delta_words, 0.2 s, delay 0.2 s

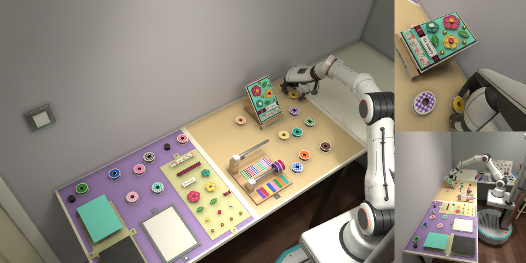R 455 1325 1337, 10 98 15, -82 0 58, 36, tips 21 26 176, 22 105 178, 9 62 105, -14 57 94, -31 57 83. Base. Camera 2147, 0 77 64, 100 0 0

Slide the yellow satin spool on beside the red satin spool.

R left 2 near 1 tipaway 10 tipright 7 close 2t500502500m500500500r500500500l501500501
